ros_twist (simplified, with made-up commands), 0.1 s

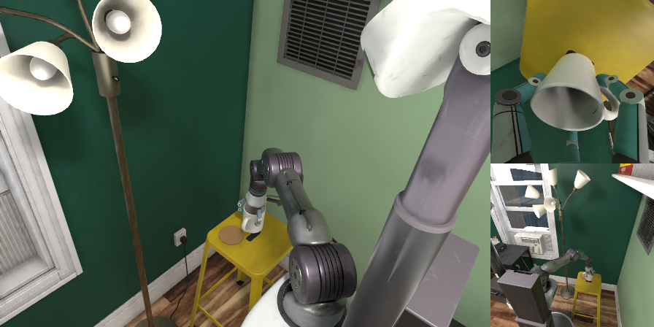R 460 -319 757, 11 -9 -99, 4 100 -8, 72, tips 0 -45 123, 35 20 123, -36 21 123. Camera -77 435 1653, 50 -63 -59, -75 -65 6

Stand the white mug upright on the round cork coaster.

twist: {linear: {x: 0.106, y: 0.128, z: -0.021}, angular: {x: 0.04, y: 0.05, z: 0.36}}
gripper: {position: 0.057}
thumb: {thumb_x: 0.000, thumb_y: 0.000, thumb_z: 0.000}
index: {index_x: 0.000, index_y: 0.000, index_z: 0.000}
middle: {middle_x: 0.000, middle_y: 0.000, middle_z: 0.000}
